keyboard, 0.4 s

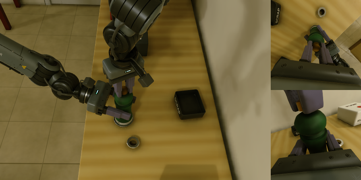R 4 654 403, 95 17 -25, -25 0 -97, 54. L -14 564 409, -1 100 0, -89 0 -45, 24. Base. Camera 1589, 3 81 58, 100 -4 0

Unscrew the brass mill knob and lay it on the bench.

R> x10 L> w1 q47 x22
